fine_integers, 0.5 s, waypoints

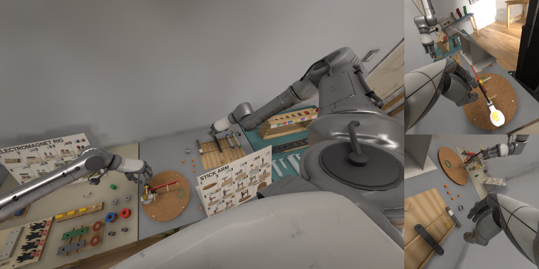R 569 -327 190, 42 1 -91, -3 100 0, 36, tips 14 25 134, 26 77 135, 7 77 135, -11 43 72. L 434 134 215, -21 3 -98, 15 99 0, 11, tips 16 -37 134, 25 -64 135, 7 -64 135, -11 -65 131. Base. Head -24 52. Camera 125 -31 850, 56 -25 -79, -41 -91 0
56939,-32663,18991,-393,27113,108,3574,1431,2464,13408,2584,7654,13518,677,7662,13516,-1057,4345,7158,43351,13352,21485,-2207,-29212,-203,1054,1634,-3720,13429,2507,-6376,13527,667,-6411,13528,-1119,-6485,13136,0,0,0,-4202,9077

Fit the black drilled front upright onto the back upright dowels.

57496,-36402,5269,2096,31346,3,3611,1409,2396,13399,2586,7680,13519,685,7675,13517,-1058,4343,7117,43326,13345,21495,-2206,-29214,-190,1052,1673,-3707,13434,2511,-6386,13528,694,-6424,13496,-1121,-6521,13140,0,-1,5,-4210,9080
